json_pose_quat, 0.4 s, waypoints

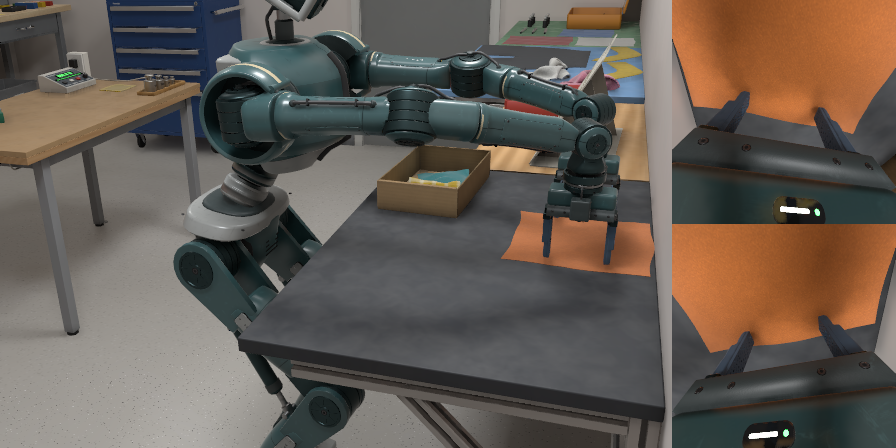R 627 -112 800, -1 0 -100, 100 1 -1, 91. L 624 86 800, -1 0 -100, -100 1 1, 91. Base. Camera 689 -1390 1358, -35 86 -37, 93 36 -4
{"right": {"position": [0.627, -0.112, 0.800], "rotation": [0.004, -0.705, -0.710, 0.002], "gripper": 0.091}, "left": {"position": [0.624, 0.086, 0.800], "rotation": [0.003, 0.702, -0.712, -0.003], "gripper": 0.091}, "base": [0.000, 0.000, 0.000]}

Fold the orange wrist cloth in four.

{"right": {"position": [0.628, -0.112, 0.787], "rotation": [0.003, -0.705, -0.710, 0.001], "gripper": 0.088}, "left": {"position": [0.624, 0.086, 0.788]}}
